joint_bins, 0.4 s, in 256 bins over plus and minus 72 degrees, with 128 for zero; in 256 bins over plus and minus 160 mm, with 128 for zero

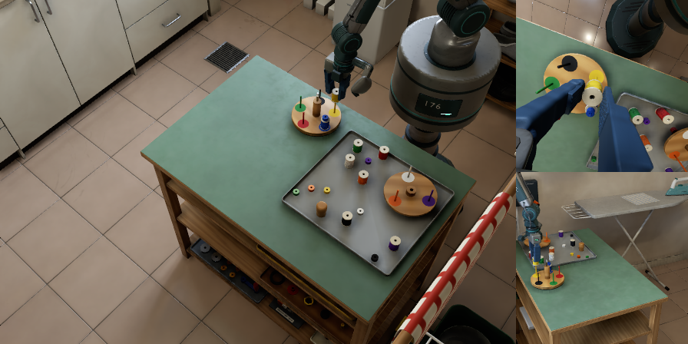R joints 56 26 130 0 24 -33, 256 -333 946, 0 0 -100, 39 92 0, 29. Torso joints 247. Base. Camera 1568 -210 2331, -55 -18 -81, -26 96 -4

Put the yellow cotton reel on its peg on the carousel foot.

128 132 128 128 125 128 55 128 128 128 128
